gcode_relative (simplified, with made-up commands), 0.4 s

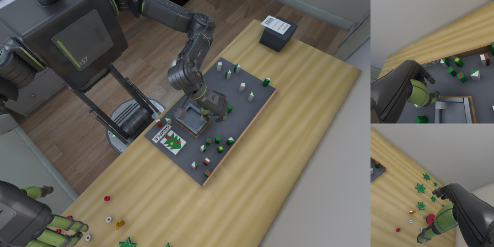R 479 -335 274, 0 0 -100, 100 0 0, 96, tips 15 -12 123, 21 106 124, 4 106 125, -13 107 122, -28 104 102. L 557 104 85, 0 0 -100, -91 -42 0, 10, tips 15 -29 125, 15 -65 126, 6 -44 73, -10 -41 65, -22 -39 59. Base. Camera 673 -151 672, -28 28 -92, 77 64 -4

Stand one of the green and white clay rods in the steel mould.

T2 G91 G1 X38.9 Y-3.3 Z-2.3 A0.4 B0.4 C22.6 S10.6
T2 M100 (little) 0.9 0.0 0.9
